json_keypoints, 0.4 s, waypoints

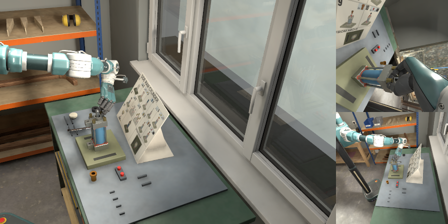R 422 -423 1000, -45 30 -84, -57 -82 2, 1, tips 13 34 124, 16 55 124, 7 45 62, -10 43 56, -22 41 51. Base. Camera -697 -1204 1920, 77 31 -56, 40 -91 6
{"arm": {"points": [476.6, -459.5, 1100.7, 428.2, -414.7, 1000.0, 416.1, -431.9, 1000.3], "thumb": [12.8, 34.2, 124.2], "index": [16.3, 55.4, 124.4], "middle": [6.7, 45.2, 62.4], "ring": [-10.0, 43.1, 55.8], "little": [-21.7, 41.5, 50.9]}, "base": [0.0, 0.0, 0.000]}

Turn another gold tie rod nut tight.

{"arm": {"points": [475.9, -461.1, 1101.1, 428.8, -414.4, 1000.3, 414.5, -434.6, 1000.7], "thumb": [13.2, 32.2, 124.5], "index": [16.2, 57.8, 124.6], "ring": [-10.1, 43.4, 55.6], "little": [-21.0, 40.6, 51.6]}, "base": [-0.1, 0.0, 0.000]}
